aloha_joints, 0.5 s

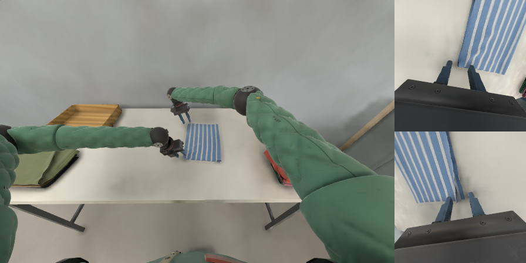R joints 86 0 -106 53 93 -98 -122, 903 82 840, -19 -37 -91, 6 92 -38, 38. L joints 76 52 -99 130 59 -57 86, 602 95 839, 24 -37 -90, -1 -92 38, 38. Torso joints 667. Base. Head 0 42. Camera 149 6 1432, 74 0 -68, 0 -100 0
[1.335, 0.906, -1.726, 2.261, 1.025, -0.988, 1.507, 0.35, 1.501, -0.003, -1.857, 0.917, 1.615, -1.714, -2.126, 0.34, 0.667, 0.000, 0.000, 0.000, 0.001, 0.734]

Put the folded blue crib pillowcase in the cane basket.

[1.428, 0.886, -1.701, 2.296, 1.066, -1.238, 1.667, 0.41, 1.531, 0.072, -1.757, 1.007, 1.693, -1.656, -1.989, 0.39, 0.668, 0.000, 0.000, 0.001, 0.001, 0.734]
